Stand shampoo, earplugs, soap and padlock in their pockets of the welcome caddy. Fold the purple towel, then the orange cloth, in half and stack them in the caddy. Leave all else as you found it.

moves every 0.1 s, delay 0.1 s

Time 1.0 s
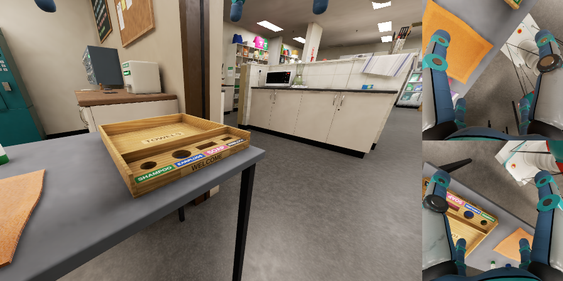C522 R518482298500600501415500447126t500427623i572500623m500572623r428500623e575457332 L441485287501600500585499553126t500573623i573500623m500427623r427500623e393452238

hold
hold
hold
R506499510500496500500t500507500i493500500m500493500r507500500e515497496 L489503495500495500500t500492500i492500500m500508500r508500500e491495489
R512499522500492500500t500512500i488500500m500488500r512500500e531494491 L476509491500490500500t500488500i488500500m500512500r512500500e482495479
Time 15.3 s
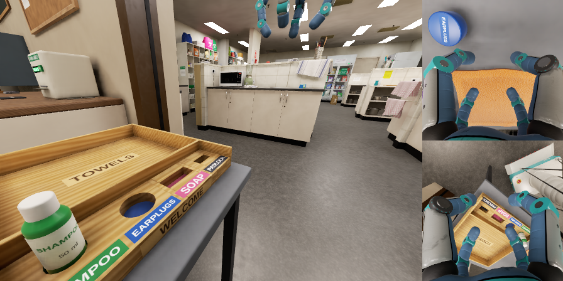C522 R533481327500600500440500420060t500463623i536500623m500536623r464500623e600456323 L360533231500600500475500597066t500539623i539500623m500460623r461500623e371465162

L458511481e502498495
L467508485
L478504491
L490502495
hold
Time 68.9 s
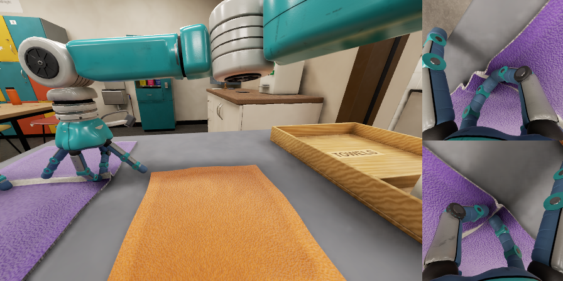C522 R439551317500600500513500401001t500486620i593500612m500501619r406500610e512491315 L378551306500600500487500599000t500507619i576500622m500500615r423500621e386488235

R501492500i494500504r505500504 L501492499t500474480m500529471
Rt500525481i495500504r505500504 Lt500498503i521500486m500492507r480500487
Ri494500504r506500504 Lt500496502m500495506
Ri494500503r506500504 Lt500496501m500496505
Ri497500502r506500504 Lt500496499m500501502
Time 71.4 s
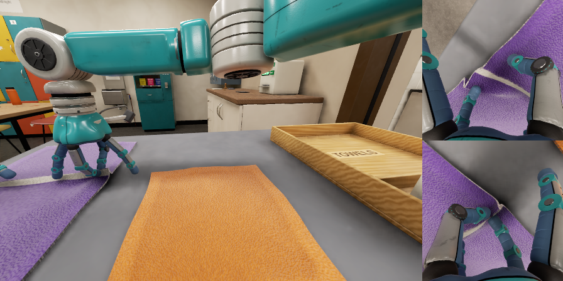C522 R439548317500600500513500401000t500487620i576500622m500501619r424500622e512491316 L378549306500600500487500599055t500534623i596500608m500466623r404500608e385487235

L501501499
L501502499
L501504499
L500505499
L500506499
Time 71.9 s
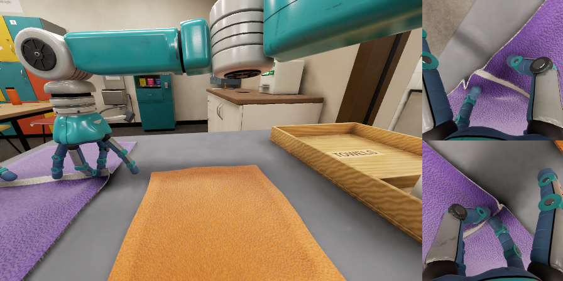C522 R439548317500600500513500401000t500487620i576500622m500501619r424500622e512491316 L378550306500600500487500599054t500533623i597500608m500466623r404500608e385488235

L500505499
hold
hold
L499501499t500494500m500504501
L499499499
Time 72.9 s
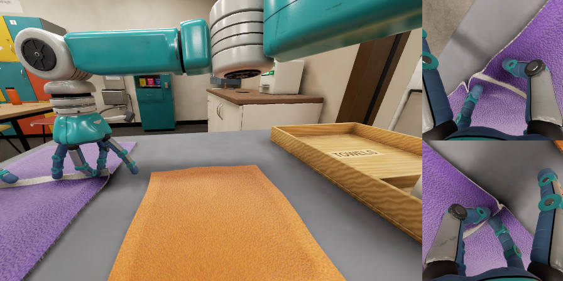C522 R439548317500600500513500401000t500487620i576500622m500501619r424500622e512491316 L378551306500600500487500599040t500525624i597500608m500472623r404500608e386488235

Lt500493499m500505500
L500500499t500493499m500506500
Lt500494500m500506500
Lt500494500m500506500
Lt500494499m500507499
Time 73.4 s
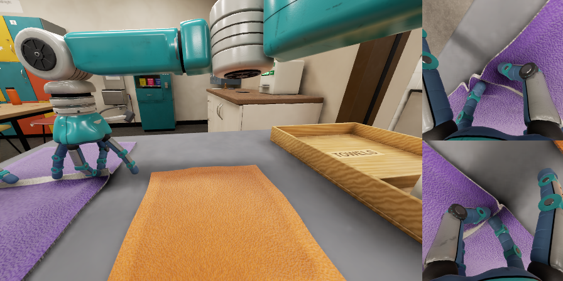C522 R439548317500600500513500401000t500487620i576500622m500501619r424500622e512491316 L378551306500600500487500599028t500518624i597500608m500477624r404500608e386489235

Lt500493499m500507499
Lt500493499m500507499
Lt500494499m500507499
Lt500493499m500506499
Lt500494499m500506499
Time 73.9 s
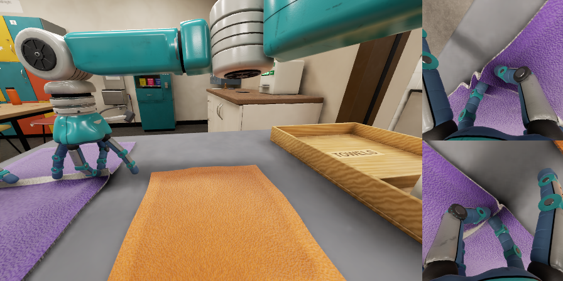C522 R439548317500600500513500401000t500487620i576500622m500501619r424500622e512491316 L378551306500600500487500599015t500512624i597500608m500483624r404500608e386489235

Lt500494499m500506499
Lt500499499m500506500
Lm500506500
Lm500506499
Lm500508499
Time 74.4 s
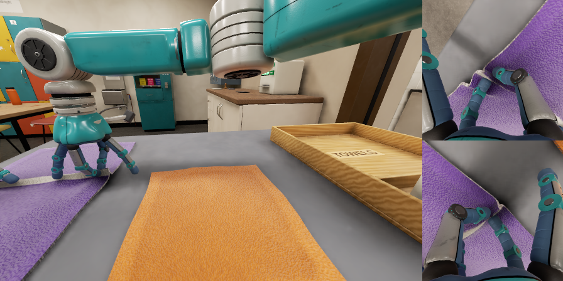C522 R439548317500600500513500401000t500487620i576500622m500501619r424500622e512491316 L378551306500600500487500599008t500509624i597500608m500488624r404500608e386488235

L500498499
L500495500t500493497i499500500m500510495r501500501
L500492500t500482489i497500502m500525482r504500504
L501489500t500472479i495500504m500536465r505500504
Lt500468472i495500504m500541453r505500504
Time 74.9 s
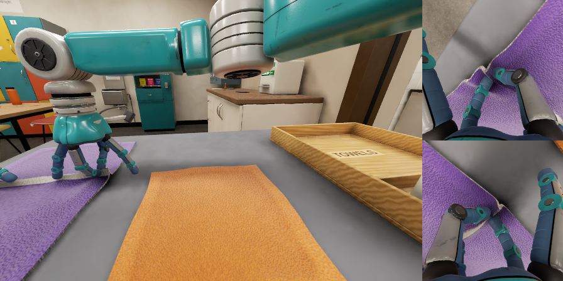C522 R439549317500600500513500401000t500487620i576500622m500501619r424500622e512490316 L378549306500600500487500599001t500507623i594500610m500493624r405500610e385487234

Li495500504m500541453r505500504
L500498499i495500504r505500504
Li494500504r505500504
Li494500504r506500504
Li494500504r505500503
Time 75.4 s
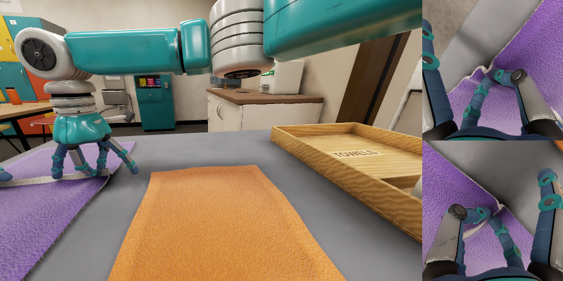C522 R439548317500600500513500401000t500487620i576500622m500501619r424500622e512491316 L378548306500600500487500599000t500507622i588500615m500493624r412500615e385487234

R501491499 L501491500i494500503
R501478499 L501478500i494500503r504500502
R501464500 L500464499i494500503r504500502
R501455500 L500455499i495500503r504500502
R500449500 L500449499r504500502
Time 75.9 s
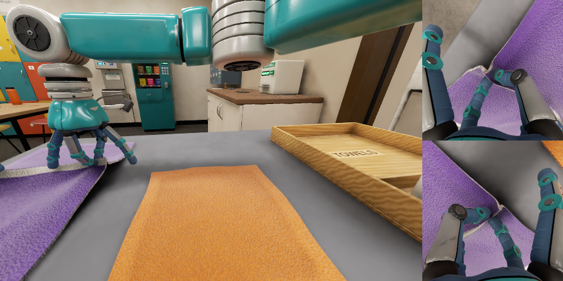C522 R439538317500600500513500401000t500487620i576500622m500501619r424500622e512484317 L378537306500600500487500599000t500507622i578500620m500493624r419500620e384480234

R501447500 L501448500r504500502
R501448501502500500500 L502448500502499500500
R502448502506499501500e501468499 L502448500506499501500r503500501
R502448503510498501500e501466497 L503448500510499501500
R503448503511498501500e501467495 L504448500512498501500
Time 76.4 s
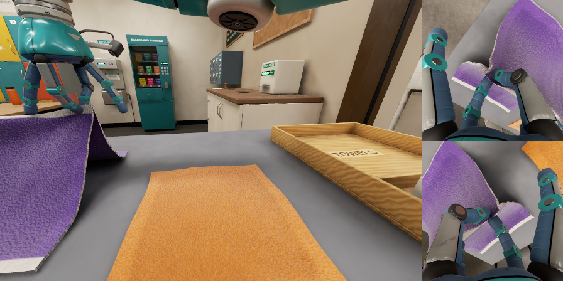C522 R439512318499600504513505401000t500487620i576500622m500501619r424500622e512470317 L379512306499600504487496599000t500507622i576500622m500493624r424500622e384468233

R504449507512498502500 L506447502513498502500
R507453514513497502500 L509453504512497502500
R510458523512494502500 L514457510511494502500
R514466532510490503500 L520466513510490502500m500541454
R516475540508487503500m500468463 L525474517509487502500
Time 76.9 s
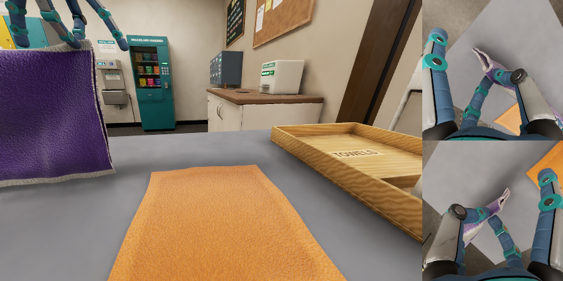C522 R442486325495596526519527406000t500487620i576500622m500500619r424500622e515455316 L383486309494596526481473594000t500507623i576500622m500493623r425500622e382458227

R517482544508486502500 L528481519508486502500
R517488545507486502500 L529487520507486503500
R518492546505486503500 L531492521506486503500
R518496548505486503500 L533496522505486503500
R517498548505486503500e524505512 L534498523504486503500
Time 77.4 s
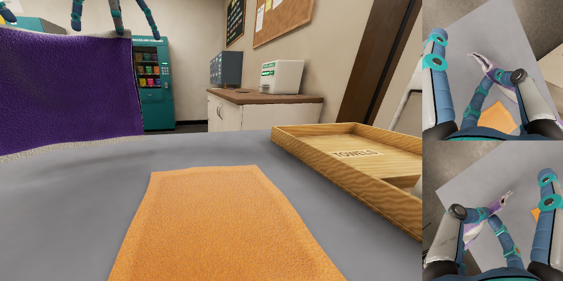C522 R452477352480591536542541419000t500488620i576500622m500500619r424500622e531454325 L399477322480591536457459580000t500507622i576500622m500493623r425500622e393451238

R516499547504485503500e521505510 L534498523504485503500
R517499547504485503500 L533499522505485503500
R515500542504487503500 L529499520504488503500
R511499532503490502500m500468464 L523499515503491502500
R506498519503494501500 L514499509502494501500
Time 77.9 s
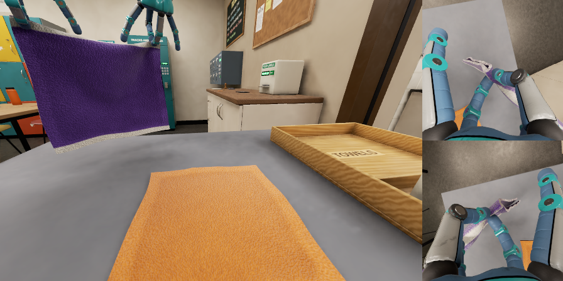C522 R460478377467587535559549436000t500488620i576500622m500500619r424500622e539457329 L415477334467587535441451564000t500507622i575500622m500493623r425500622e412450250

R503498506 L506498503
L501498499501499500500
hold
hold
hold
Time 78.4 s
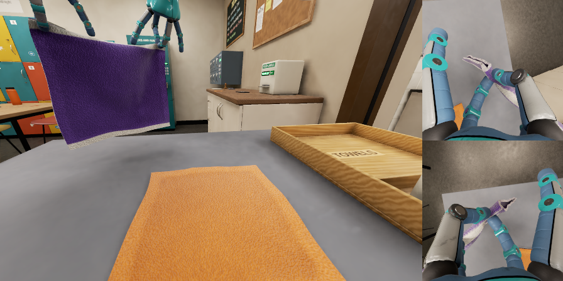C522 R461478381465586536561550439000t500488620i576500622m500500619r424500622e539457330 L418477336464586536439450561000t500507622i575500622m500493623r425500622e414450251

hold
L501498499
hold
hold
hold
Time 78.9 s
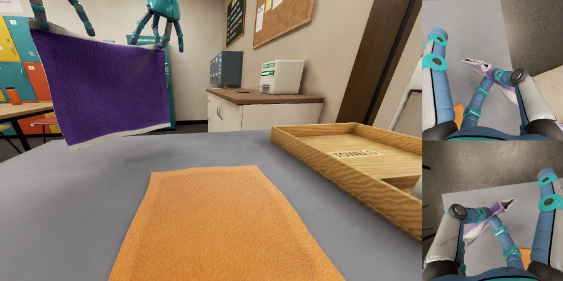C522 R461478381465587536561550439000t500488620i576500622m500500619r424500622e539457329 L418477336465587536439450561000t500507622i575500622m500493623r425500622e414450251

hold
hold
hold
hold
hold
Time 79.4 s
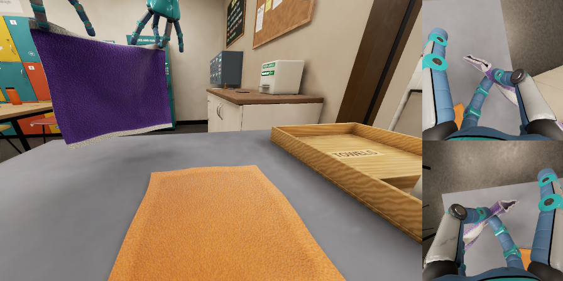C522 R461478381465587536561550439000t500488620i576500622m500500619r424500622e539457329 L418477336465587536439450561000t500507622i575500622m500493623r425500622e414450251

hold
hold
hold
hold
hold
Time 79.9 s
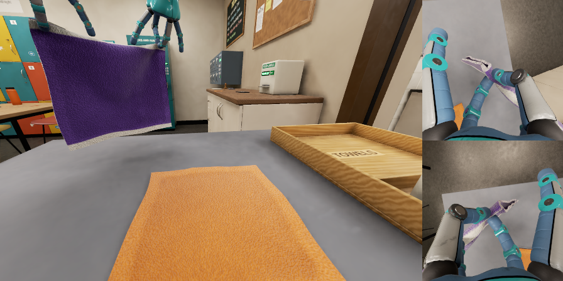C522 R461478381465587536561550439000t500488620i576500622m500500619r424500622e539457329 L418477336465587536439450561000t500507622i575500622m500493623r425500622e414450251

hold
hold
hold
hold
hold
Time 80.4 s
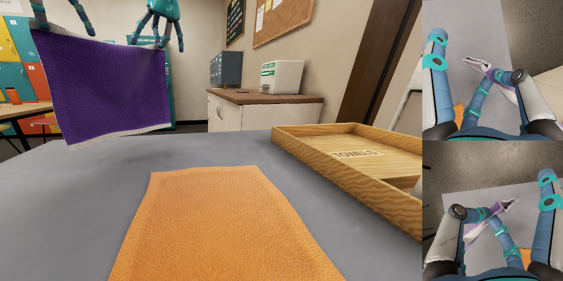C522 R461478380465587536561550439000t500488620i576500622m500500619r424500622e539457329 L418477336465587536439450561000t500507622i575500622m500493623r425500622e414450251

hold
hold
hold
hold
hold
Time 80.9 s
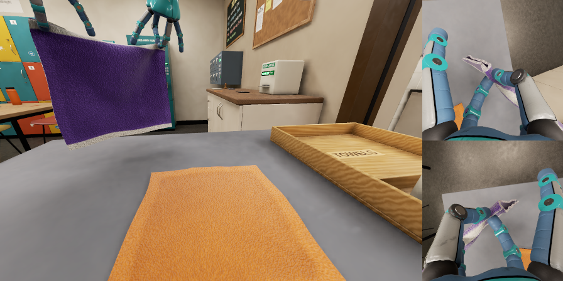C522 R461478380465587536561550439000t500488620i576500622m500500619r424500622e539457329 L418477336465587536439450561000t500507622i575500622m500493623r425500622e414450251

hold
hold
hold
hold
hold
B499500502
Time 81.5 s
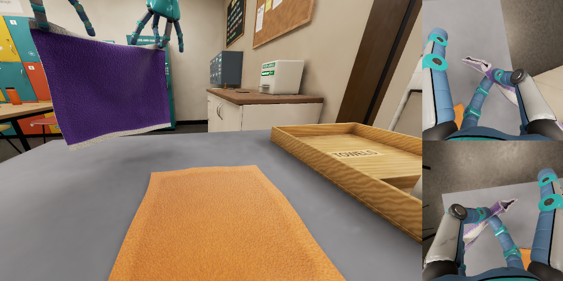C522 R461478381465587536561550439000t500488620i576500622m500500619r424500622e539457329 L418477336465587536439450561000t500507622i575500622m500493623r425500622e414450251

B496500510
R501498499 B491500521
R500497498 L500498497 B486500533
R500497497 B481501543
L500498498 B478502553
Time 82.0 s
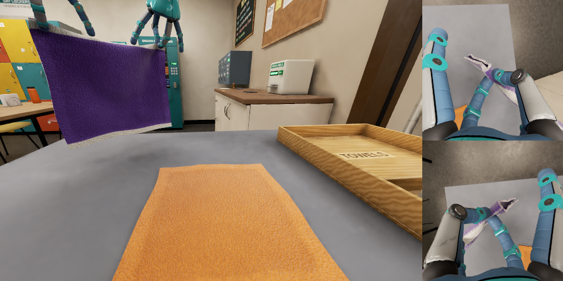C522 R460477381465587536561550439000t500488620i576500622m500500619r424500622e540457330 L418477336465586536439450561000t500507622i575500622m500493623r425500622e413450253

R500499499 L500498498 B474503564
R499499499500499500500 B471504576
L500498498 B469505589
R499497498 B467506599
B466508603
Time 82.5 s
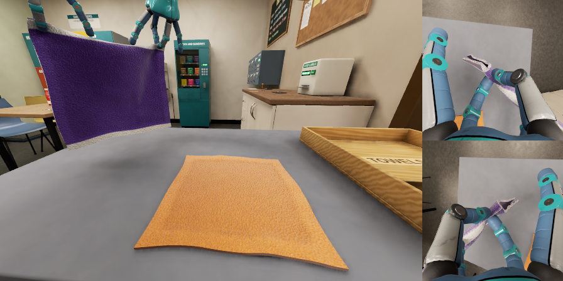C522 R460478380465587536561550439000t500488620i576500622m500500619r424500622e541457330 L417477335465586536439450561000t500506622i575500622m500493623r425500622e413450255

L500499499 B467510604
R500499500 B467512602
L499499500 B468514600
B469517597
B471519591
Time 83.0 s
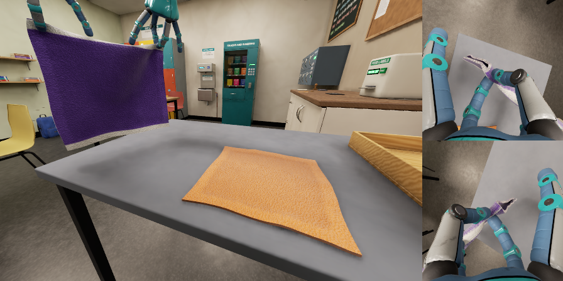C522 R460477380465587536562550439000t500488620i576500622m500500619r424500622e540457330 L417477335465586536439450561000t500506622i575500622m500493623r425500622e413450255

B474521584
L501499501 B478524577
B481526568
R501499501 B485527558
L501498500 B489529548
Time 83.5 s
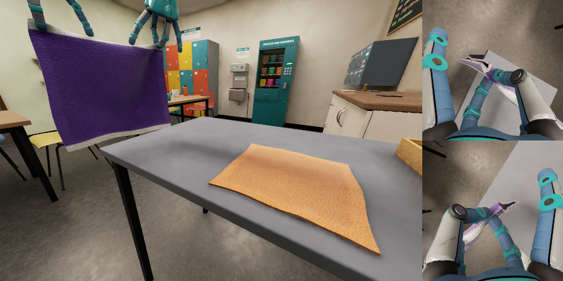C522 R460478381465587536561550439000t500488620i576500622m500500619r424500622e538457329 L417478335465586536439450561000t500506622i575500622m500493623r425500622e413450251

hold
R501499500 L501499500 B493532514
B486533485
R509497501500501501500 L508498500 B475532480
R505495495 L505494496 B466529482
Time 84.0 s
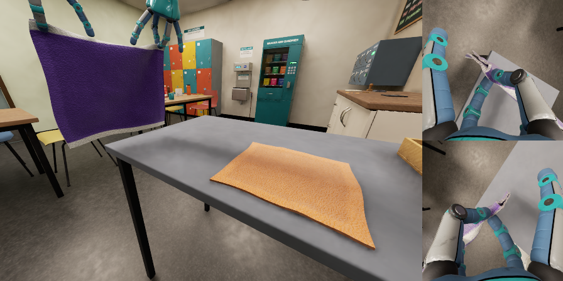C523 R461478381465587535561550439000t500488620i576500622m500500619r424500622e537457330 L418478336465587535439450561000t500506622i575500622m500493623r425500622e412450250

R499496495 B460526474
L501499500 B454524464
R504500502 B449522456
B447518453
R501496497 L500497498 B446514452
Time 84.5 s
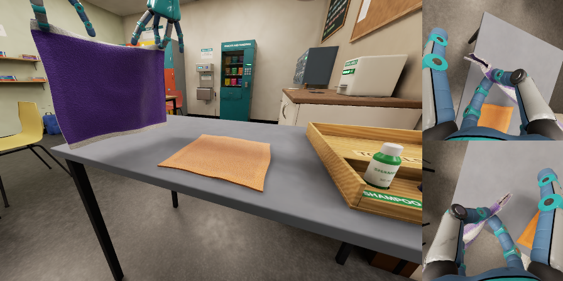C522 R461478381465587536561550439000t500488620i576500622m500500619r424500622e535458333 L418478336465587535439450561000t500506622i575500622m500493623r425500622e411450251

L500499501 B447510452
B450507454
B455503459
B461500463
B469498466
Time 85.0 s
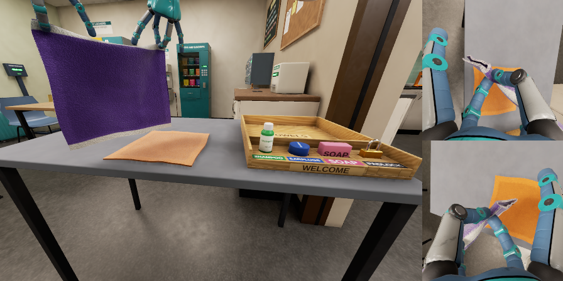C522 R461477381464586536561550439000t500488620i576500622m500500619r424500622e540458330 L418477336464586536439450561000t500506622i575500622m500493623r425500622e414450252

B477497471
B486496478
R499499500 L499499499 B496495485
R499498500 L499499499 B505494485
R499499500 B512494479
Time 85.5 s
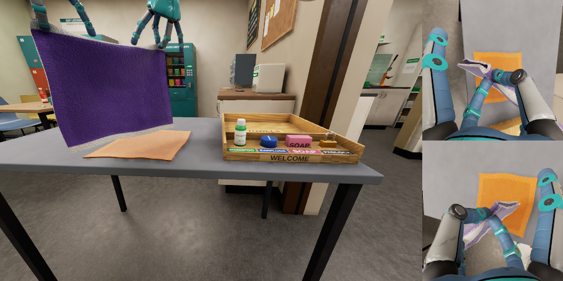C522 R461478381465586536561550439000t500488620i576500622m500500619r424500622e539458330 L418477336464586536439450561000t500506622i575500622m500493623r425500622e414450251

R501499500 L502499500 B518492474
R502500501 B525491471
B532490471
B537488465
R500499501 B541487458
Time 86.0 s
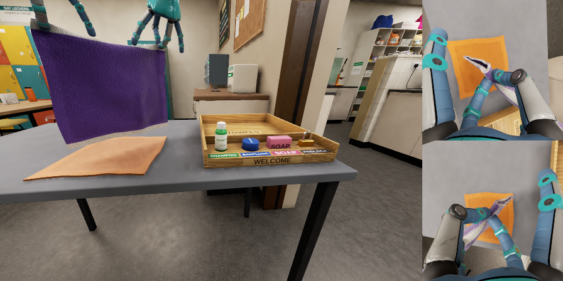C522 R461478381465586536561550439000t500488620i576500622m500500619r424500622e538458329 L418477336465586536439450561000t500506622i575500622m500493623r425500622e414450248

B544485454
L500499501 B546483450
L500499501 B548481447
B549478447
R501499501 L501499501 B548476447
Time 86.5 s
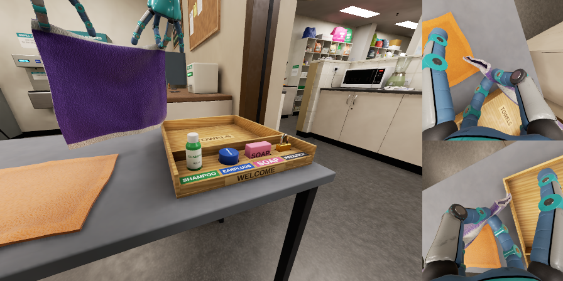C522 R461478381465586536561550439000t500488620i576500622m500500619r424500622e540458330 L418477336465586536439450561000t500506622i575500622m500493623r425500622e414450252

B546474449
B544471454
B541469460
B537467465
B532465473
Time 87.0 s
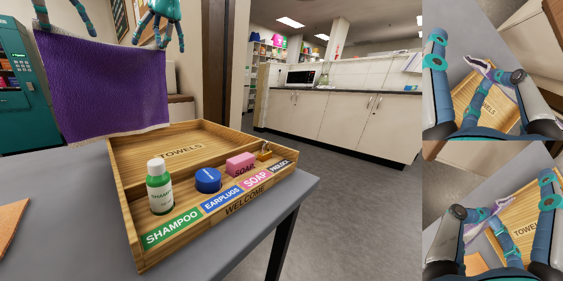C522 R461478381465587535561550439000t500488620i576500622m500500619r424500622e540458329 L418478336465587535439450561000t500506622i575500622m500493623r425500622e415450251

L501497497 B527464482
R500497497 B522462492
B516461502
B510460512
R501497497 L501497497
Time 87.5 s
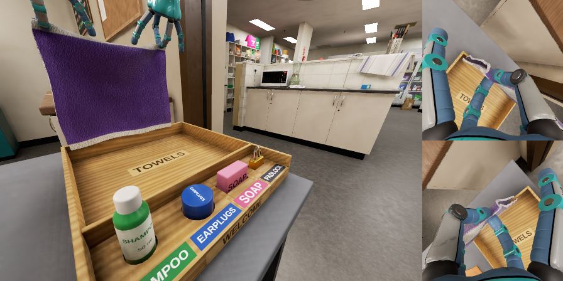C522 R461478381465587535561550439000t500488620i576500622m500500619r424500622e540457329 L418478336465587535439450561000t500506622i575500622m500493623r425500622e414450251

hold
hold
hold
hold
hold
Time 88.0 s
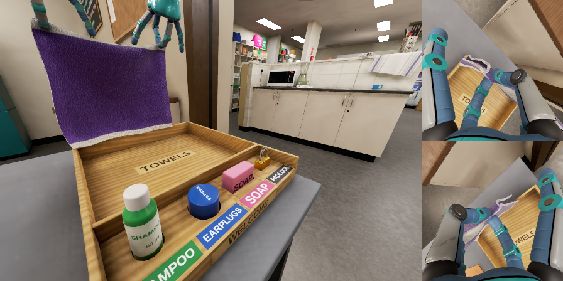C522 R461478381465587536561550439000t500488620i576500622m500500619r424500622e540457329 L418477336465587536439450561000t500506622i575500622m500493623r425500622e414450251

hold
hold
hold
B500500500
hold
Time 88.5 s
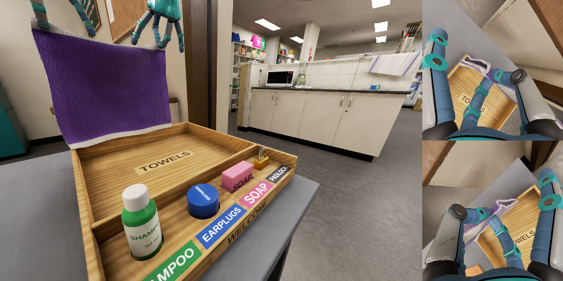C522 R461478381465587536561550439000t500488620i576500622m500500619r424500622e540457329 L418477336465587535439450561000t500506622i575500622m500493623r425500622e414450252

hold
R494499497500499500500 L495498498500499500500
R496502499 L496502499
R517501500500501500500 L515501502500501500500
R533507501500502500500 L529507505500503501500
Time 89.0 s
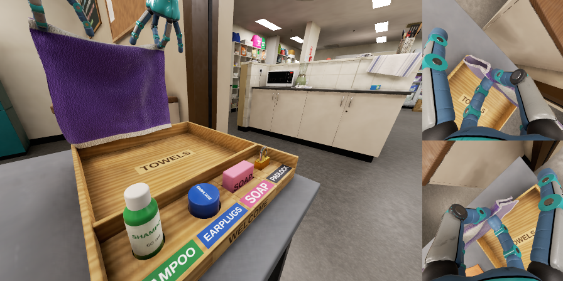C522 R463478381465587536561550439000t500488620i576500622m500500619r424500622e542458331 L420478336465587535439450561000t500506622i575500622m500493623r425500622e415450252

R532518498 L528519502500502500500
R524527491499501499500 L521528495499501499500
R519530485 L517530487499500499500
R518530483498500498500 L517530483498500498500
R518530482496500496500 L516530482496500496500
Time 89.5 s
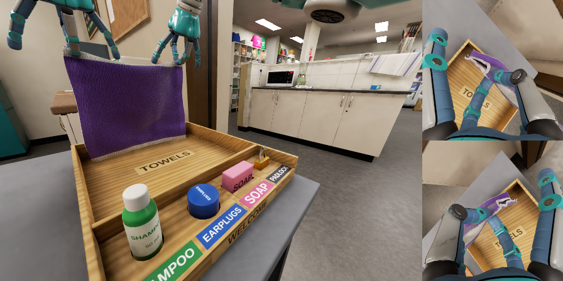C522 R475491377466587535561549437000t500488620i576500622m500500619r424500622e557465335 L431491334466587535439451563000t500506622i575500622m500493623r425500622e415454253

R517529482494500495500 L516530482495500495500
R518529481494500495500 L517529481495500495500
R519528481494500495500e517506500 L518529480494500495500
R518528481494500495500e514507500 L518529481494500494500e497510501
R518527481494500495500 L518529481494500494500e495517501
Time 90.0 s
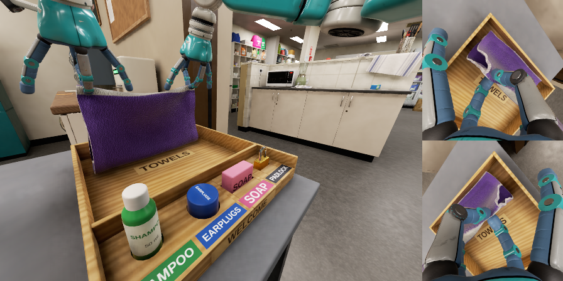C522 R485508367475593526565537433000t500488620i576500622m500500619r424500622e567471335 L440508324474593526435463567000t500506622i575500622m500493623r425500622e410462253

R518528481494500494500 L517528481495500495500
R518527480494500494500 L518528480494501494500
R519528480494500494500 L518528480493501494500
R519527480493500493500 L519528480493500493500
R519526480492500493500 L519528480492500493500
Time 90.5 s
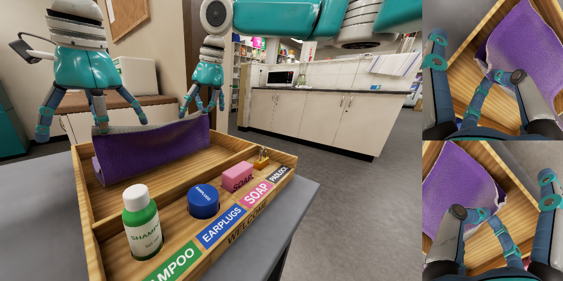C522 R496527356487598514568519429000t500488620i576500622m500500619r424500622e575477335 L451527312487598514432481571000t500506622i575500622m500493623r425500622e408475254

R519525480492500493500 L518527480492500492500
R519526480492500492500 L519526479492500492500
R518525480493500493500 L518525480493500493500
R516520482495500495500 L516521483495500496500
R514516485497500497500 L514517485497500498500
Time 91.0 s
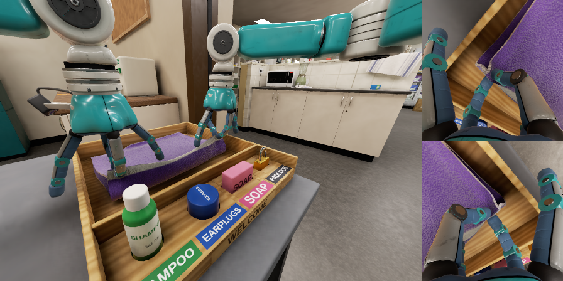C522 R506540346499600502569502428000t500488620i576500622m500500619r424500622e578482334 L460540303499600501431498572000t500506622i575500622m500493623r425500622e408484254

R513514487 L512514486499500499500
R510510489 L509511489
R505505494 L505505494
hold
hold
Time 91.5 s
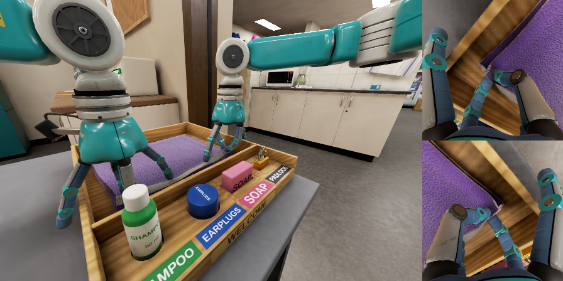C522 R510546341500600500569500428000t500488620i576500622m500500619r424500622e582485333 L465546298500600500431500572000t500506622i575500622m500493623r425500622e409489254

hold
hold
R501498499t500522484i501500499m500472469r499500499 L501498499t500474477i502500499m500538460r498500499
R501498498t500505495i509500495m500492490r491500495 Lt500493492i509500495m500519483r491500496
R501498498t500482502i514500492m500523503r488500493 L501498498t500520501i513500493m500488498r482500490
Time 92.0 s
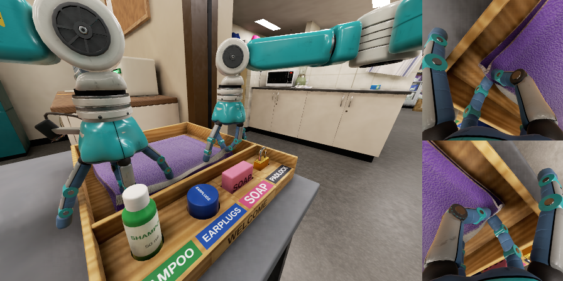C522 R510546341500600500569500428000t500487620i577500621m500500619r423500621e582485333 L465546298500600500431500572000t500507622i578500621m500493623r423500621e409489253

R501497498t500472504i516500491m500540505r485500491 L501497498t500533501i517500489m500466500
R501494499t500470504i513500491m500545505r487500491 L501495498t500535502i514500490m500461501r488500491
R499491498t500484501i508500493m500528502r490500492 L500491498t500521500m500472501r493500494
R492486493t500495500 L494482497t500507500m500486500
R483482485500501500500t500501500i503500497m500510500 L487476493m500490500r497500497
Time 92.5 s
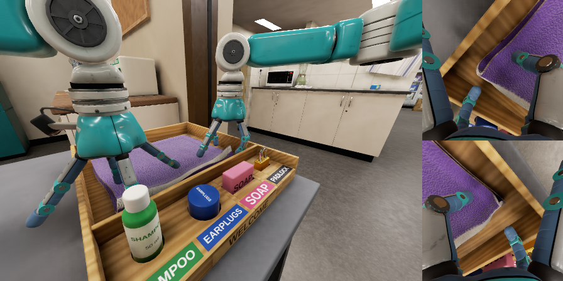C522 R510543340500600500569500428065t500458623i593500611m500536623r406500610e583484333 L465544297500600500431500572064t500542623i595500610m500464622r406500611e409488253

R469484477500504500500i502500498m500505500r499500499 L470480488500504500500t500499500m500495500
R458490473500507500500i502500498m500500501 L455488485500507500500t500499500m500499500r499500499
R454495470500508500500m500498500 L449495483500507500500m500502500r497500497
R455496469500507500500i502500498e452503501 L449500482500507500500r497500497
R456496469500506500500i502500498m500499500e452500498 L450502482500507500500r497500497
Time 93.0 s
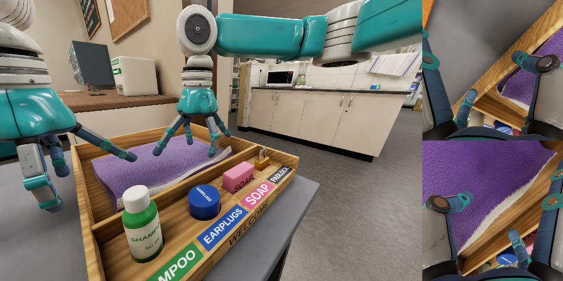C522 R490538327500600500562500421069t500459623i592500612m500542623r404500608e565485336 L444537290500600500438500578069t500541623i595500609m500458623r406500610e393483243

R455496470500506500500i502500498 L449502483499507500500
R455497470500507501500 L449502483499507500500
R456497469500507501500 L450502483500507500500
R456496469500506500500 L450502482500506500500
R455496470501506500500 L449502482500506500500
